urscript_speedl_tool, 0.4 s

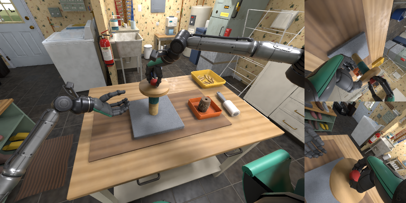R 12 304 478, 0 100 -1, -68 1 74, 30, tips 14 25 124, 22 69 126, 4 71 125, -13 64 121, -28 66 110. L -123 334 401, 86 -13 49, -3 -98 -20, 42, tips 15 -18 124, 21 -75 125, 4 -75 125, -13 -76 122, -27 -77 109. Base. Head -19 40. Camera 555, 1 67 74, 100 -1 0

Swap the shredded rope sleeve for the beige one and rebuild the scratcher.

speedl(in_tool([0.000, 0.005, 0.000, -0.01, -0.01, 1.93]), a=5) # right
rq_move(214) # right
set_thumb([0.001, 0.000, 0.002]) # right
set_index([0.000, 0.000, 0.000]) # right
set_middle([0.000, 0.000, 0.000]) # right
set_ring([0.000, 0.000, 0.000]) # right
set_little([0.000, 0.000, 0.000]) # right
speedl(in_tool([0.000, 0.000, 0.000, 0.00, 0.00, 0.00]), a=5) # left
rq_move(144) # left
set_thumb([0.000, 0.000, 0.000]) # left
set_index([0.000, 0.000, 0.000]) # left
set_middle([0.000, 0.000, 0.000]) # left
set_ring([0.000, 0.000, 0.000]) # left
set_little([0.000, 0.000, 0.000]) # left
set_base([0.000, 0.000, 0.000])
set_head([0.00, 0.00])
